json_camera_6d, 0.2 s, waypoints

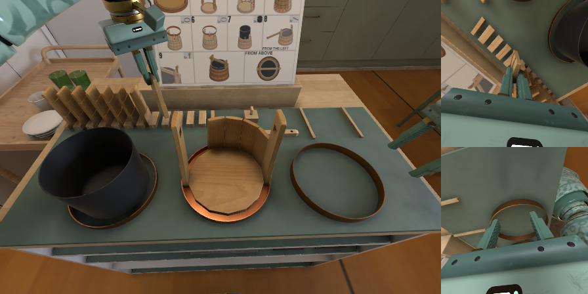R 385 21 379, -33 60 73, 4 78 -62, 60. L -164 -165 436, 4 64 77, -81 46 -35, 9. Base. Camera 413, 0 -62 -78
{"right": {"position": [0.385, 0.021, 0.379], "rotation": [0.942, 0.179, 0.284, 0.038, 0.783, -0.621], "gripper": 0.060}, "left": {"position": [-0.164, -0.165, 0.436], "rotation": [0.581, 0.610, -0.539, -0.813, 0.465, -0.351], "gripper": 0.009}, "base": [0.000, 0.000, 0.000]}

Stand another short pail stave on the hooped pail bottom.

{"right": {"position": [0.386, 0.021, 0.379], "rotation": [0.942, 0.179, 0.284, 0.038, 0.783, -0.621], "gripper": 0.060}, "left": {"position": [-0.139, -0.147, 0.418], "rotation": [0.843, 0.397, -0.363, -0.536, 0.673, -0.509], "gripper": 0.000}, "base": [0.000, 0.000, 0.000]}
